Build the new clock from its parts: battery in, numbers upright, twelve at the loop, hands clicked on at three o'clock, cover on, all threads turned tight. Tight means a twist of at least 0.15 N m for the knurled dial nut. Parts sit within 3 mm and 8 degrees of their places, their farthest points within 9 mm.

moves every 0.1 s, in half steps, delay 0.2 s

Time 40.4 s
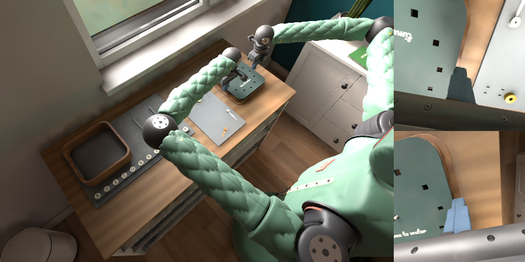C561 R577735475500600500574500567000e702662461 L534735436498600498426497433000e469661331

R494506493 L506506501
R495500491
R495500491
hold
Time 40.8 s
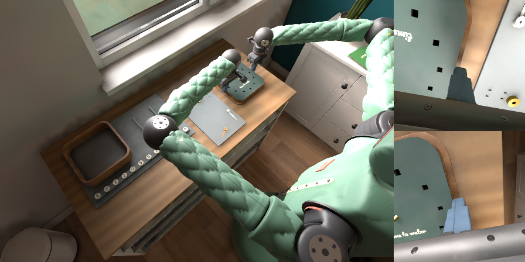C561 R577736475499600500574500567000e702662461 L534736436498600498426497433000e469662331

R495500491497500501500
R497500492 L504502500
R500500496 L500500496
R504500500 L497500492
R509498504 L492500490
R512498508 L490496489
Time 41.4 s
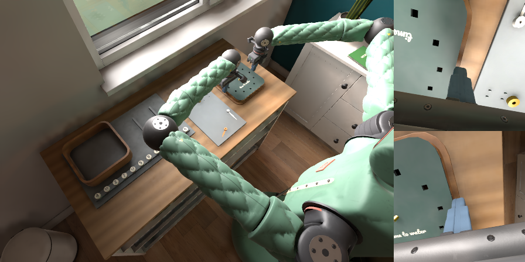C561 R577737475499600499574501567000e702662461 L534737436499600499426498433000e468662330

hold
L498496495
hold
hold
